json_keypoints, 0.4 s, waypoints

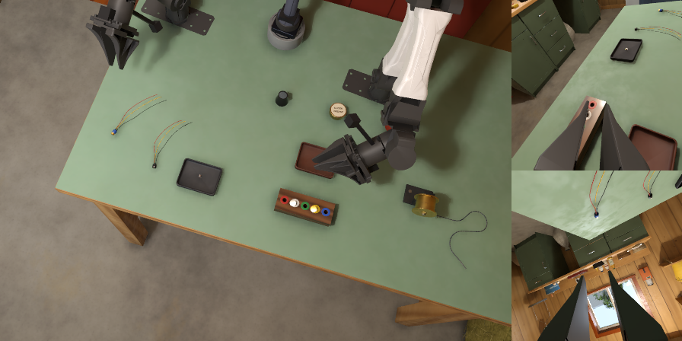R 325 -324 127, 88 4 -47, 8 97 23, 28. L 376 210 137, 60 -66 -45, -79 -42 -44, 20. Camera 821 172 1212, -32 -7 -94, -38 92 6
{"right": {"points": [219.6, -328.3, 184.0, 323.3, -347.0, 121.8, 327.2, -300.3, 133.0]}, "left": {"points": [303.8, 288.9, 191.1, 360.4, 201.1, 128.7, 391.9, 218.0, 146.2]}}

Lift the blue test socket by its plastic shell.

{"right": {"points": [260.7, -308.5, 173.3, 351.6, -333.6, 95.2, 359.2, -286.7, 103.9]}, "left": {"points": [336.0, 218.7, 191.2, 380.4, 119.6, 136.3, 408.3, 124.7, 164.2]}}
